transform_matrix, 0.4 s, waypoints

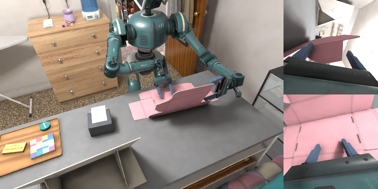R 444 -3 18, 75 8 -66, 10 -99 0, 70. L 625 156 162, 21 -98 4, -1 3 100, 110. Base. Camera 1260 -352 805, -73 17 -66, 25 97 -3
right matrix: 0.654 0.104 0.749 0.444 0.066 -0.995 0.081 -0.003 0.754 -0.003 -0.657 0.018; gripper: 0.070
left matrix: 0.977 -0.011 0.211 0.625 0.211 0.033 -0.977 0.156 0.004 0.999 0.035 0.162; gripper: 0.110
base: 0.000 0.000 0.000

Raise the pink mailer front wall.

right matrix: 0.680 0.104 0.726 0.443 0.070 -0.995 0.077 -0.005 0.730 -0.001 -0.684 0.004
left matrix: 0.995 -0.011 0.100 0.546 0.100 0.127 -0.987 0.149 -0.002 0.992 0.128 0.177
